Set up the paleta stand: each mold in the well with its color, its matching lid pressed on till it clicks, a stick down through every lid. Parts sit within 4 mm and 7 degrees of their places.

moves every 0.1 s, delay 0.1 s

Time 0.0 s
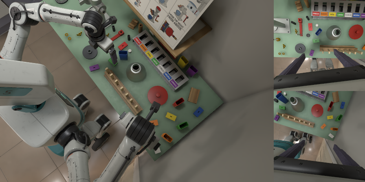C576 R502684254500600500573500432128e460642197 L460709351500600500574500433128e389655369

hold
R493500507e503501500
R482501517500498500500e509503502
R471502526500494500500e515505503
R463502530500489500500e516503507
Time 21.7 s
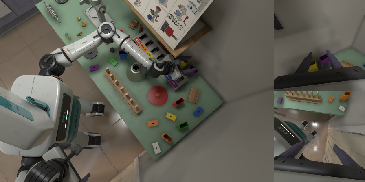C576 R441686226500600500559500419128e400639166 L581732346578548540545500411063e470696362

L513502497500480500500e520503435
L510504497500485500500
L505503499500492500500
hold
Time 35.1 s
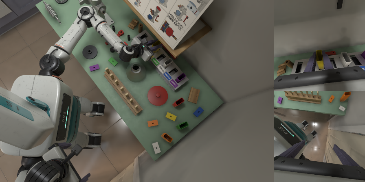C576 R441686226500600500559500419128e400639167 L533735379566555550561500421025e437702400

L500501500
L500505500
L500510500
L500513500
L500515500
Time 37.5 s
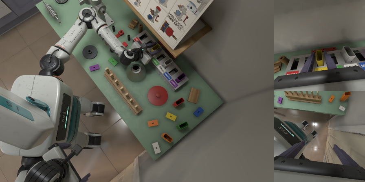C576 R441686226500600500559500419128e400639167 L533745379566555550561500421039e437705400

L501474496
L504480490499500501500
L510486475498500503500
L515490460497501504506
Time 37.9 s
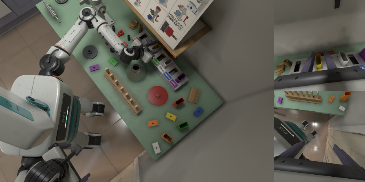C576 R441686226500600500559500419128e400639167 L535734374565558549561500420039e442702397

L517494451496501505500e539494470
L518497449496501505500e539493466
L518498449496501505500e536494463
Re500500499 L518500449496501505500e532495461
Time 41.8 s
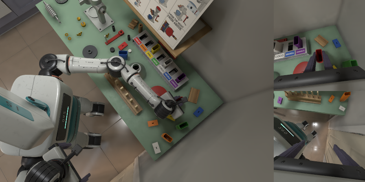C576 R441686226500600500559500419128e400639166 L559742298549582531554500416025e476698335

L468478537499497501500e494494547
L466481539500497501500
L466485541500497501500
L467486542500497501500e483487546
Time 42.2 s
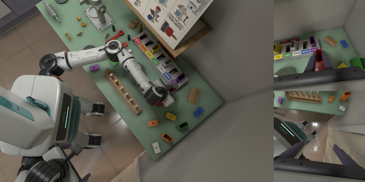C576 R441686226500600500559500419128e400639167 L545733315548582532556499417025e472697356

L468489544e478479547
L469491545500498501500e474479545
L470494546500498502500e471484542
L471495546500498502500
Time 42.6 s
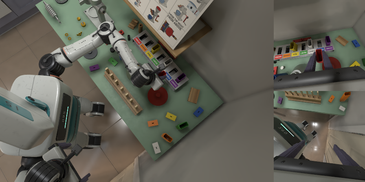C576 R441686226500600500559500419128e400639166 L533728331547582533558499419025e465690372

L471495546500498501500
L472496547
L474497548
L476498549500499500500
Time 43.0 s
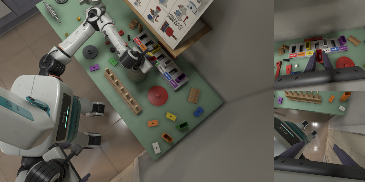C576 R441686226500600500559500419128e400639166 L520726355546582534560500420025e446691393

L480500550
L484502551501499500500
L490503552
L496505552
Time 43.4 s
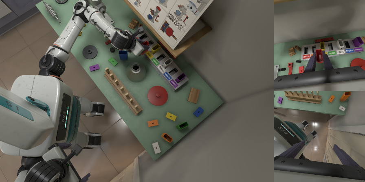C576 R441686226500600500559500419128e400639166 L512726374546582534561499421025e432694402

L501508551
L504511546
L504512532
L503512518
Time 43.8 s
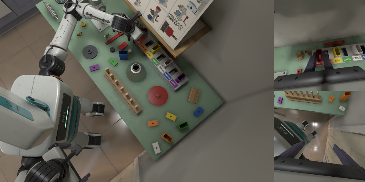C576 R441686226500600500559500419128e400639166 L512730396545582534561500421025e419698407

L501508507
L500503502
L500500500
hold
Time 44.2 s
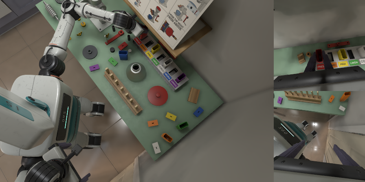C576 R441686226500600500559500419128e400639166 L513733401545582535561500421025e417699408

hold
L501501500
L501503500500500499500
L501506500
L500507500
hold
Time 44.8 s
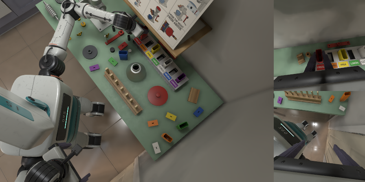C576 R441686226500600500559500419128e400639167 L513735401546582535561500421025e416699408

L500501500
hold
hold
L500505500
L500510500
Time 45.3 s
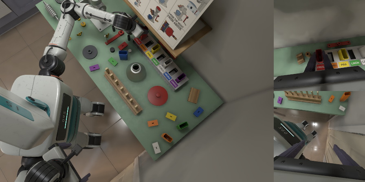C576 R441686226500600500559500419128e400639167 L513736401546582535561499421025e416699408

L500514500
L500515500
L500514500
L499514500
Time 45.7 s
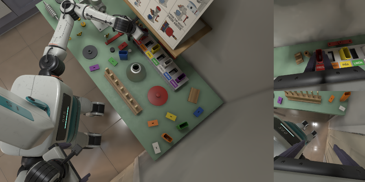C576 R441686226500600500559500419128e400639167 L513742401546582535561500421025e415700408

L499511500
L500507500
L500505499
L500504499
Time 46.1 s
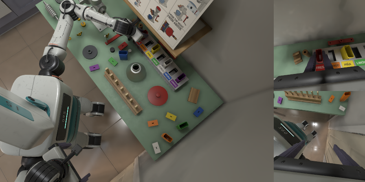C576 R441686226500600500559500419128e400639167 L513746401546581535561499421025e414700408

hold
hold
L500502500
L500501500500500500515
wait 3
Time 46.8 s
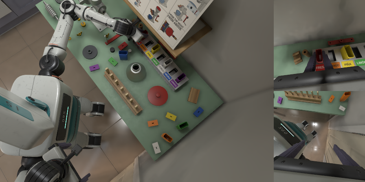C576 R441686226500600500559500419128e400639166 L513746401546581535561500421025e415700408

hold
L500499500
L500497500
L500486500
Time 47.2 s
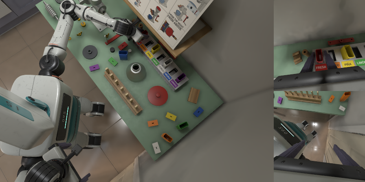C576 R441686226500600500559500419128e400639167 L513746401546581535561500421040e415700408

L500475499
L502474494500501499500
L504481487500503499500
L508488471501508499500
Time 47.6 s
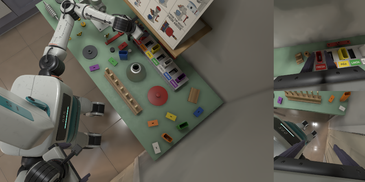C576 R441686226500600500559500419128e400639167 L514737399547581535560499420040e416700408

L511492455502512498506e516496495
L513496446502514498500e519495494
L514497444502514497500e522496493
L514498443501514497500e523497492
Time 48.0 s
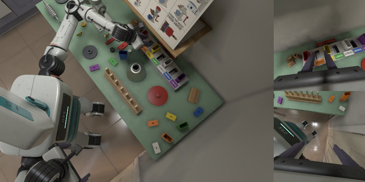C576 R441686226500600500559500419128e400639166 L519734376556578526542500409046e425698405

L513499443501515497500e524496490
L513499443501515497500
L513499443500515498500
L513499442500515498500
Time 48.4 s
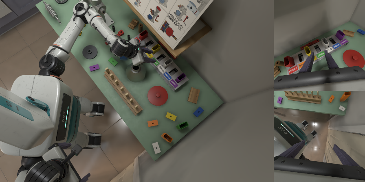C576 R441686226500600500559500419128e400639167 L524733354563576516524500403046e434697402

L512499442500515497500
L512499443500515497500
L512499443500515497500e525496481
L511499443500515497500
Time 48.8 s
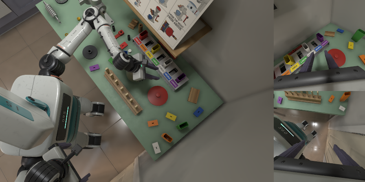C576 R441686226500600500559500419128e400639167 L529733329568573501502500400046e446697394

L511498442499515498500
L511499442499515498500
L510499443499514498500
L510499443499514498500e522500472
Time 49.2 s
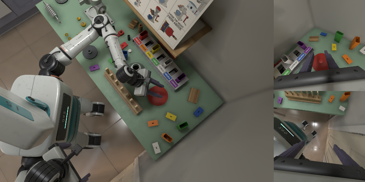C576 R441686226500600500559500419128e400639167 L534733303569571486480500402046e457696383

L510499442499514498500e521497469
L510500442499514497500
L510500443499514497500
L509499443499514497500
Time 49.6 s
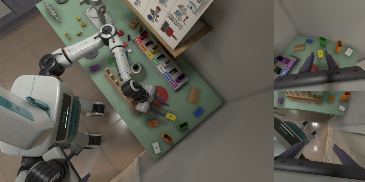C576 R441686226500600500559500419128e400639167 L539732274566568469457500410046e469696365

L509500443498513497500
L509500445498513497500e512501466
L509501450498512498500
L506503462498509498500
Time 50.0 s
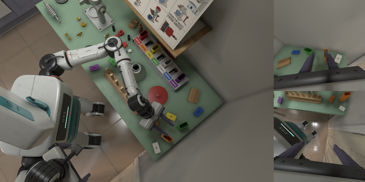C576 R441686226500600500559500419128e400639167 L542733253561566457442500418046e473697354

L504505476499506498500
L503503489
hold
hold
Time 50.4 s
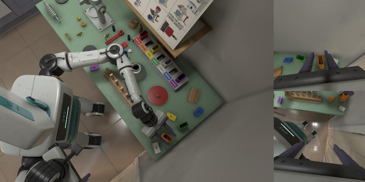C576 R441686226500600500559500419128e400639167 L543734244559564451436500423046e475699345

hold
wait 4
L500509501
L500519501
L500525500
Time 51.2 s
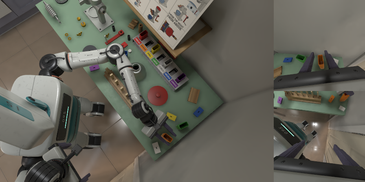C576 R441686226500600500559500419128e400639167 L543735244559564451436500423046e475700346

L500525499
L500520499
L500514500
L500508500
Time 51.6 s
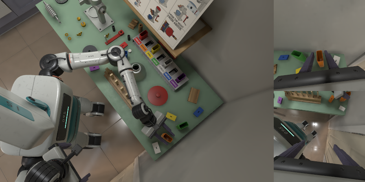C576 R441686226500600500559500419128e400639167 L543745244559564451436500423046e475705346

L500503500
L500501500
L500500500500500500475
hold
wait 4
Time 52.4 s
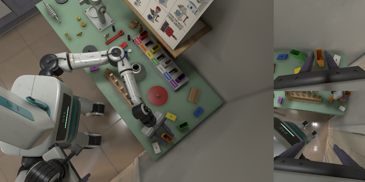C576 R441686226500600500559500419128e400639167 L543747244559564451436500423046e475707346

hold
hold
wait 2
L500499501
L499493505500499500495e500492503
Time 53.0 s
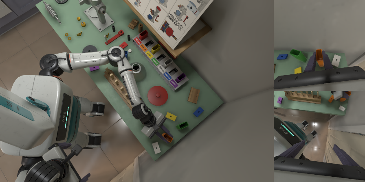C576 R441686226500600500559500419128e400639167 L543747244559564451436500423026e475707346

L499485511500497500500
L497482527500493500500
L494483544500488501500
L493484553500486500500
